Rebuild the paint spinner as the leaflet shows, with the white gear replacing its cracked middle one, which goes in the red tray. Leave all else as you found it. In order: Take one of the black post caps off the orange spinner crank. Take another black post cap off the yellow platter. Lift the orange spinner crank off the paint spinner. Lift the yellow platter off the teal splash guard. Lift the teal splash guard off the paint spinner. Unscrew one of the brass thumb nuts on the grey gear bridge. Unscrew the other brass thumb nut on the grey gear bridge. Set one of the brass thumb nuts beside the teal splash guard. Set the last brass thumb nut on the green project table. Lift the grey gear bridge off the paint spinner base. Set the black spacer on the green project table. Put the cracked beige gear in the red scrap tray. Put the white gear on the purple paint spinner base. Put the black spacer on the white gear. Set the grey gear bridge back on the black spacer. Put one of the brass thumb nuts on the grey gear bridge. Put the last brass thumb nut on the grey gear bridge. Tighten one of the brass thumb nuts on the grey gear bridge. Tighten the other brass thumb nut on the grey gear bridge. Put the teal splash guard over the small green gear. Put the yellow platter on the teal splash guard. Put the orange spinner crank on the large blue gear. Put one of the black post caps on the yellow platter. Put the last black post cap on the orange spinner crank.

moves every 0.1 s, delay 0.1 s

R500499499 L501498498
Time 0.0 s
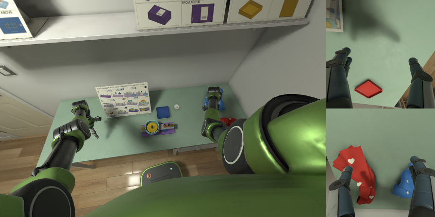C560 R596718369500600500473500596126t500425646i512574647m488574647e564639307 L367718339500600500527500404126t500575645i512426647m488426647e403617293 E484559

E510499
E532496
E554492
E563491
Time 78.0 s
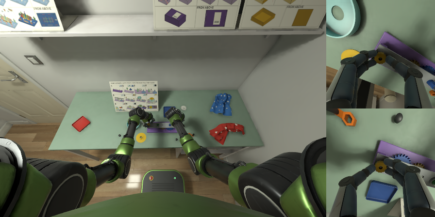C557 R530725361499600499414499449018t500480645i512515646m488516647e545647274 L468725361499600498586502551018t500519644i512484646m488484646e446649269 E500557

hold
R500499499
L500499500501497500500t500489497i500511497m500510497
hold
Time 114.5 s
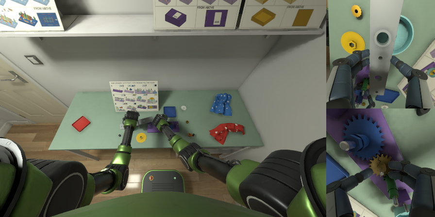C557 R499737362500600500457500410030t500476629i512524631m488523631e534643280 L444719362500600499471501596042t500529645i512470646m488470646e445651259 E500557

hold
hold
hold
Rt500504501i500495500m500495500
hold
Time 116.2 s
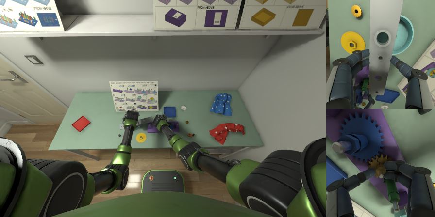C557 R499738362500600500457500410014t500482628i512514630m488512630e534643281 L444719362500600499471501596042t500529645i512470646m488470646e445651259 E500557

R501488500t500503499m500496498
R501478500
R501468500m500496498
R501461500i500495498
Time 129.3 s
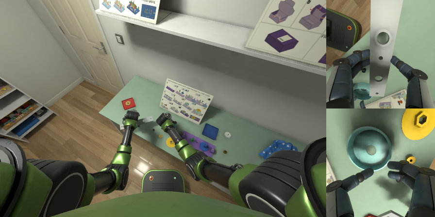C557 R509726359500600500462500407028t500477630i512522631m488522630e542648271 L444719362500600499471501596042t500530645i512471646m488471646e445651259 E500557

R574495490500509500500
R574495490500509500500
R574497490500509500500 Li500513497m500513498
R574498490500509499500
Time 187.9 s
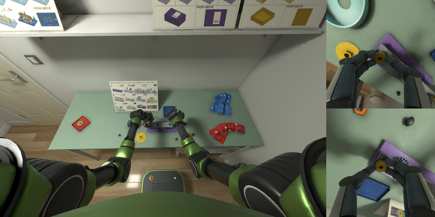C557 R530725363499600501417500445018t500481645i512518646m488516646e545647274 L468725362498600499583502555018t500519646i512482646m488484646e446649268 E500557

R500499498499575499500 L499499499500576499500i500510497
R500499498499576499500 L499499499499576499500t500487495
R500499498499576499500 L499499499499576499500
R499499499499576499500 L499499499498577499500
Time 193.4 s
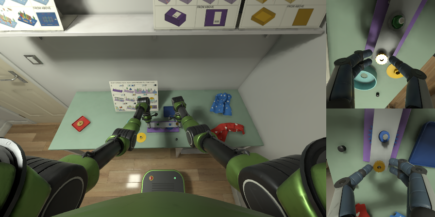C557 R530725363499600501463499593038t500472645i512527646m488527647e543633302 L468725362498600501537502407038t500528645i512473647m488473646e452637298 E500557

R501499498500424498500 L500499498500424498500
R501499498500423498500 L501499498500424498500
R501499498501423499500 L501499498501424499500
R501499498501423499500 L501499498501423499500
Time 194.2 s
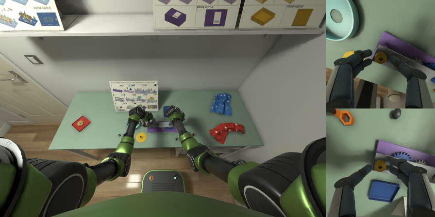C557 R530725363499600499411499454038t500472645i512527646m488527647e543646279 L468725362499600498589502546038t500528645i512473647m488473646e446648272 E500557

R501499500503460499500 L502499501503461499500
hold
hold
L500499500
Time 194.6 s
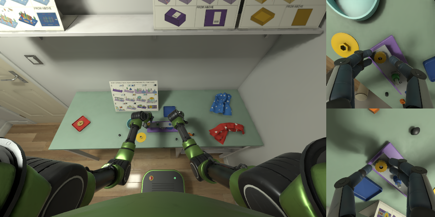C557 R530725363501600500439501421038t500472645i512527646m488527647e547649270 L469725362500600499561501579038t500528645i512473647m488473646e446650265 E500557

hold
hold
hold
Rt500504500i500496500m500495500 Lt500495500i500505500m500505500
hold
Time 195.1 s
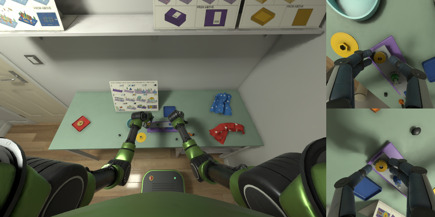C557 R530725363500600501440501420038t500472645i512527646m488527647e547649269 L469725362500600500560500580038t500528645i512473647m488473646e446650264 E500557

Ri500496500m500495500 Lt500495500
Rt500504500i500496500m500495500 L500499499500499500500t500495500i500505500m500505500
Rt500504500i500496500m500495500 Lt500495500i500505500m500505500
Ri500496500m500495500 L500499499t500495500i500505500
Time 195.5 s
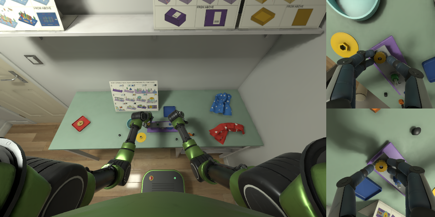C557 R530725363500600501440501420028t500477645i512522646m488521647e547649269 L469725362500600500560500580026t500522645i512479647m488479646e447650264 E500557

Rt500504500i500496500m500495500 Lt500495500i500505500m500505500
Rt500504500i500496500m500495500 Lt500500499i500501500m500505500
Ri500495500m500499499 Lt500499500m500501500
Rt500501500i500499500m500497499 Lt500494498i500505499m500503499
Rt500506497i500495498m500494497 Lt500488496i500508497m500506497
Rt500510496i500493497m500490497 Lt500489496
R500500499500511501500t500508497i500494498m500492498 L500500499500512500500
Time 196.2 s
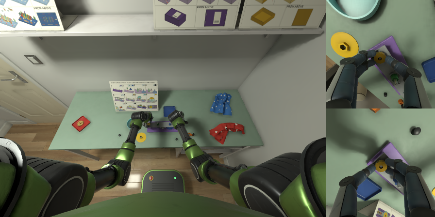C557 R530725363500600501440501420019t500481645i512518647m488517646e547649269 L469725362500600500560500580019t500518645i512482647m488483646e447650264 E500557

R500499499500532501500i500494498 L500500498500533500500m500506498
R500499498500553500500t500508498m500492498 L500500498500553500500i500508498m500507498
R500499498500567500500i500493498 L500500498500567500500t500489497
R500499499499573499500t500510497m500492497 L500499498500573499500t500488496i500509497m500508498
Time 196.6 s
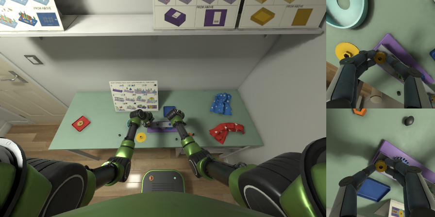C557 R530725363499600501416500446018t500481645i512517646m488516647e545648273 L468725362499600499584501554018t500518645i512482646m488483646e446650267 E500557

R500499499499575499500t500512496i500493498m500491497 L500499498500576499500t500487495i500510497m500509497
R500499498499576499500i500492498 L500499499500576499500
R500499498499576499500 L499499499499577499500t500487495
R500499498499576499500 L499499499499577499500
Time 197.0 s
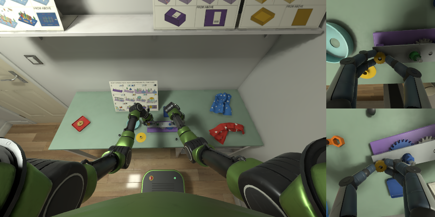C557 R530725363500600501403499525018t500481645i512516646m488515646e540642288 L468725361498600501597502476018t500518645i512483646m488483646e446646280 E500557

R500499498498576500500i500493497 L499499499498576499500
R499499498498576500500 L499499499498576500500
R499499498499576501500 L499499500498576500500
R499499498499576501500 L499499500499576501500
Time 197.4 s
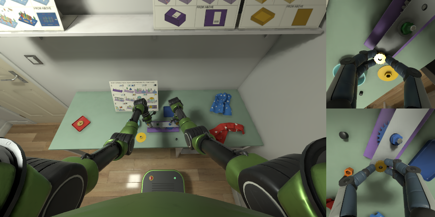C557 R530725363501600501453500588018t500481645i512516646m488515646e540635300 L468725361500600502547502412018t500518645i512483646m488484646e449639294 E500557

R499499499499576501500 L500499499499576501500
R498499499499576501500 L500499499499577501500
R498499499499576501500 L500499500499577501500
R498499500500576501500 L500499500499577501500
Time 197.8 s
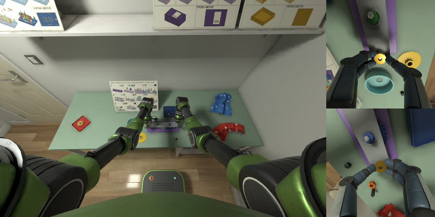C557 R530725363502600500534500594018t500481645i512516646m488515646e546635301 L468725361501600501467502406018t500518645i512483646m488484646e455636299 E500557

R498499500501576502500 L500499500500577501500
R498499500501576502500 L500499500500577501500
R499499500501577502500 L500499500501577501500
R499499501501577501500 L500499500501577502500
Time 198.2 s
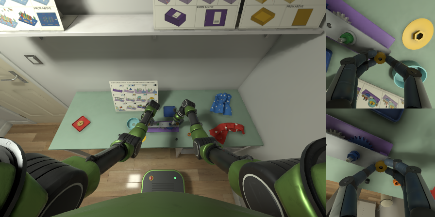C557 R530725363501600499592499539018t500481645i512517646m488516647e551642290 L468725362502600500408502461018t500519645i512483646m488484646e458639292 E500557

R499499501501577501500 L501499500501577502500
R500499501501576501500 L501499499501576502500
R500499501502574501500 L501499499501575501500
R500499501502565501500 L501499499502566501500
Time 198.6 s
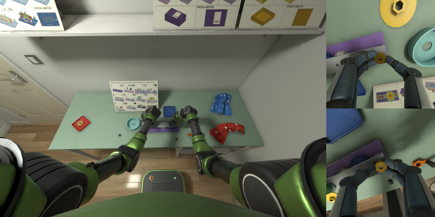C557 R530725363500600498590499457018t500481645i512517646m488516647e553648274 L468725362501600498409502542018t500519645i512483646m488484646e456646279 E500557

R499499501503544501500 L500499499502545501500
hold
hold
L500499500501504500500
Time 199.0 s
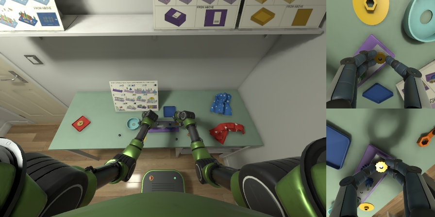C557 R530725363499600500561500420018t500482645i512518646m488517647e552650266 L468725362500600499439501579018t500518645i512483646m488484646e452649270 E500557

hold
Rm500489496 L500499499
hold
R501499500t500506498i500494499m500493498 Lt500492498i500506498m500505499
Rt500501500i500499500m500499500 Lt500499500i500501500m500501500
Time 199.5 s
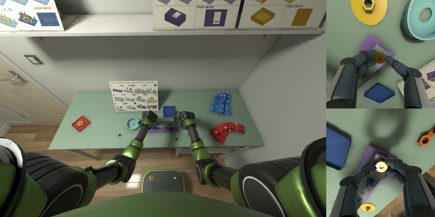C557 R530725363499600500559501420019t500482645i512518647m488518647e552650265 L468725362500600500440500580019t500519645i512482647m488483646e451649269 E500557

Rt500499500i500501500m500501500 Lt500501500i500499500m500499500
Rt500497500i500502500m500502500 Lt500502500i500498500m500498500
Rt500496500i500503500m500503500 Lt500503500i500496500m500496500
Rt500493500i500506500m500508500 Lt500506500i500493500m500493500
Rt500493500i500507500m500509499 Lt500508500i500492500m500492500
Ri500505500m500507499 Lt500506500
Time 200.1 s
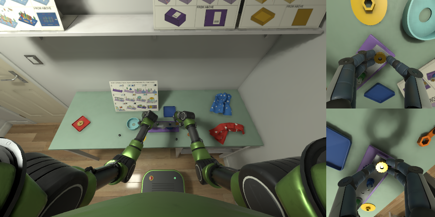C557 R530725363499600501560501420027t500478645i512522647m488522647e552650265 L468725362500600500440500580026t500523646i512479647m488480647e451649268 E500557

Rm500503499 Lt500503500
Li500499500
R500499498499492500500m500499500 L500499499500492500500m500499500
R500499498499472499500 L500499499500471499500
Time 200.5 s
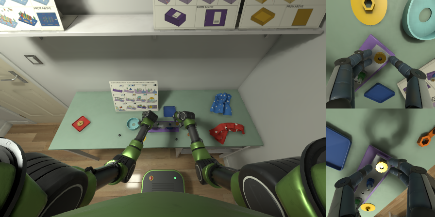C557 R530725363499600501560501420037t500473645i512526647m488528646e552650265 L468725362500600500440500580038t500528646i512473647m488474647e451649268 E500557

R500499499499451500500 L501499499500450499500
R500499500500435500500 L501499500500435500500
R500498501500428501500 L500498500500428501500
R499497501500425502500 L500497500500426501500
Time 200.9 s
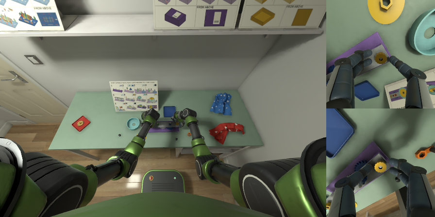C557 R530725363501600499587499451037t500472645i512527647m488527646e553649271 L468726362502600500413502549038t500528646i512473647m488473647e454647275 E500557

R499496500500424502500 L499497500499425501500
R498496499499424502500 L499497499499424501500
R498497498499424501500 L498497499498424501500
R499497498499424500500 L498497498498424500500
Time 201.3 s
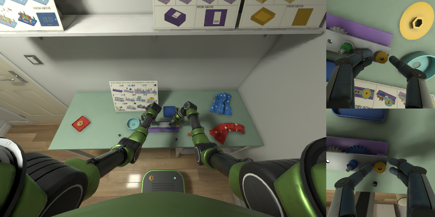C557 R530725363501600501595499530037t500472645i512527647m488527646e552644285 L468725362501600501405502469038t500528646i512473647m488473647e458641289 E500557

R499497498498424500500 L498497498498424500500
R499497498498424499500 L499497498499424500500
R499497498498424499500 L499498498499424500500
R499497497499424499500 L499498498499424499500
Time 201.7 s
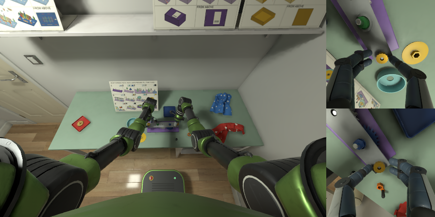C557 R530725363500600501542499591037t500472645i512527647m488527646e548636299 L468725362500600502459501409038t500528646i512473647m488473647e457635299 E500557

R500498497499424499500 L499498497499424499500
R500498497499424499500 L500498497499424498500
R500498497499424498500 L500499498500424498500
R501499497500424498500 L500499498500424499500
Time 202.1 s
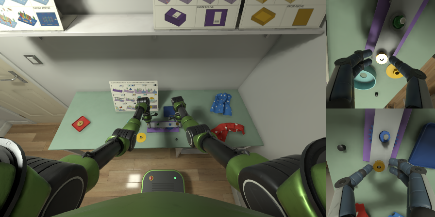C557 R530725363499600501461499592037t500472645i512527647m488527646e542634301 L468725362499600501539502408038t500528646i512473647m488473647e451637297 E500557

R501499498500424498500 L501500498500424499500
R501500497501424498500 L501500498500424499500
R501500498501423499500 L501500498501424499500
R502500498501423499500 L501500498501424499500
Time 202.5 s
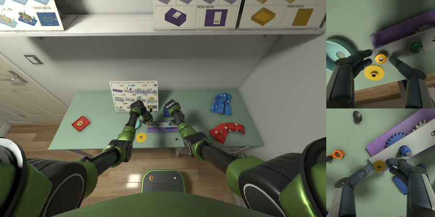C557 R530725363499600500406499533037t500472645i512527647m488527646e540640291 L468725362498600499594502467038t500528646i512473647m488473647e447644285 E500557

R502500499501424499500 L501499499502424499500
R502500499502425499500 L501499499502425499500
R501499499502431499500 L501499500503431499500
R501499500502451499500 L502499501503451499500
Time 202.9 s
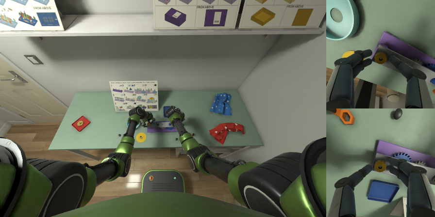C557 R530725363499600499412499452037t500472645i512527647m488527646e544647277 L468725361499600497588502548038t500528646i512473647m488473647e446649271 E500557

hold
R500499500502489500500
hold
hold
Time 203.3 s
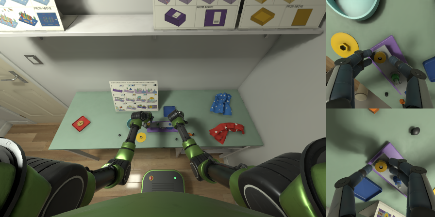C557 R530725363500600500439500421037t500472645i512527647m488527646e547649270 L469725362500600499561501579038t500528646i512473647m488473647e446650265 E500557

hold
Rt500504500i500495500m500495500 Lt500495500i500506500m500505500
hold
Ri500495500 Lt500495500m500505500
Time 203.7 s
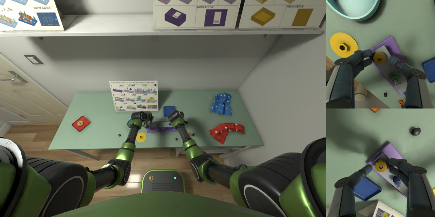C557 R530725363500600501440501420036t500473645i512526647m488526646e547649269 L469725362500600500560500580037t500528646i512474647m488474647e447650264 E500557

Rt500504500i500495500m500495500 Lt500495500i500506500m500505500
Rt500504500i500495500m500495500 Lt500495500i500506500m500505500
Ri500495500 Lt500495500i500506500m500505500
Rt500504501i500495500m500495500 Lt500495500i500501500m500505500
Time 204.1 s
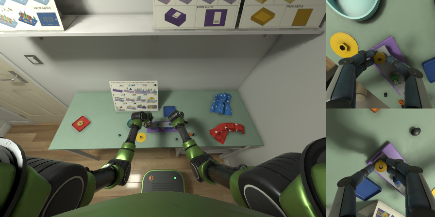C557 R530725363500600501440501420025t500478645i512520647m488520646e547649269 L469725362500600500560500580024t500521646i512480647m488480647e447650264 E500557

Rt500499500i500499500m500495500 Lt500497499i500503499m500502499
Rm500495500 Lt500493497i500507497m500505498
Rt500503499i500496499m500499500 Lt500491496i500509496m500507497
Rt500509497i500493497m500496498 Li500509497
Rm500495498 Lt500491497
R501499499500505500500t500509497i500492497m500494497 L500499499500505500500
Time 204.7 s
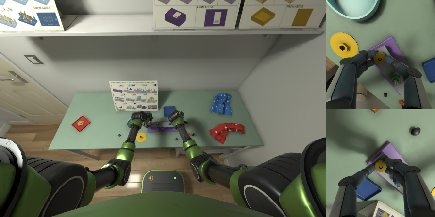C557 R530725363500600501440501420020t500480645i512517647m488516647e547649269 L469726362500600500560500580019t500518645i512482646m488482646e447650264 E500557

R500499499500524500500t500509498m500493498 L500499498500523500500
R500499499500545500500 L500499498500544501500
R500499499500561500500 L500499498500561500500t500491497i500509497
R500499499500569500500t500510497i500492498 L500499498500571500500t500489496i500509497m500507498
